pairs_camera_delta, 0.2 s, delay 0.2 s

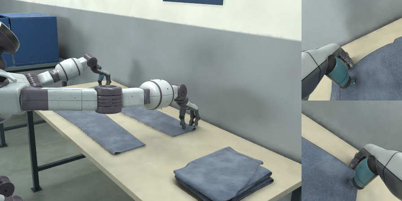R 210 138 1832, -2 95 32, 80 -17 57, 35, tips 22 29 153, 30 84 155, 6 86 154. L -356 -101 2488, -4 95 32, -62 23 -75, 34, tips 21 -31 153, 30 -86 155, 6 -85 154. Base. Camera 733, 3 -95 -32

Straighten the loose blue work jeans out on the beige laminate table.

R: position x=-7 y=+3 z=-5 rotation rx=+0.0 ry=+0.0 rz=+0.1 grip=-13 thumb thumb_x=+0 thumb_y=+5 thumb_z=+0 index index_x=+0 index_y=-9 index_z=+0 middle middle_x=+0 middle_y=-8 middle_z=+0 | L: position x=-6 y=+5 z=-6 rotation rx=+0.0 ry=+0.0 rz=-0.1 grip=-11 thumb thumb_x=+0 thumb_y=-4 thumb_z=+1 index index_x=+0 index_y=+9 index_z=+0 middle middle_x=+0 middle_y=+8 middle_z=+0 | base forward=+0 left=+0 turn_left=+0.0
